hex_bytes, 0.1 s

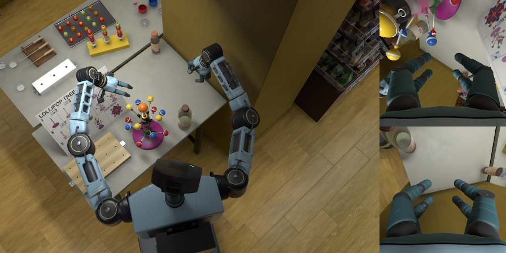R 74 1625 919, -25 96 11, -56 -24 79, 40, tips 18 -28 131, 19 28 131, -19 27 131, -19 -28 131. L -253 1633 831, 57 81 12, -76 47 44, 42, tips 19 29 131, 19 -29 131, -19 -29 131, -19 29 131. Base. Camera 1897, 2 93 37, 100 -3 0

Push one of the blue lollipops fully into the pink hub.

800800800800800800A398008008008008008008008008008008008007FA7E485E8178247A79EA800800800800800800800800800800800800800800800
